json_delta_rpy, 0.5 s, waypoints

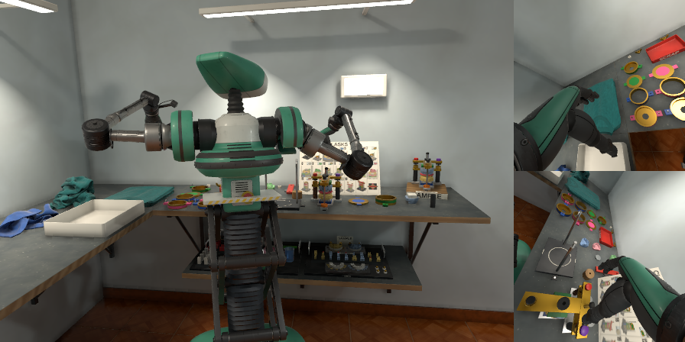R 322 -427 243, 1 0 -100, 66 75 1, 96, tips 15 -9 124, 24 103 125, 7 102 125, -10 40 66, -22 39 60. L 398 332 336, 0 1 -100, -100 -1 0, 96, tips 15 12 123, 21 -106 124, 4 -106 125, -13 -107 122, -28 -104 102. Base. Camera -1461 141 523, 97 -14 -19, -15 -99 -3

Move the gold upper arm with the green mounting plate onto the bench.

{"right": {"position": {"x": -37.8, "y": -10.4, "z": -75.8}, "rotation": {"roll": -0.1, "pitch": 0.4, "yaw": 18.9}, "thumb": {"thumb_x": 0.1, "thumb_y": -3.2, "thumb_z": -0.5}, "index": {"index_x": -0.1, "index_y": 2.4, "index_z": -0.4}, "middle": {"middle_x": 0.0, "middle_y": 3.6, "middle_z": -0.2}, "ring": {"ring_x": 0.0, "ring_y": 0.0, "ring_z": 0.1}, "little": {"little_x": 0.2, "little_y": 0.0, "little_z": 0.0}}, "left": {"position": {"x": -0.1, "y": 0.2, "z": 0.0}}, "base": {"forward": 0.0, "left": -0.1, "turn_left": 0.0}}
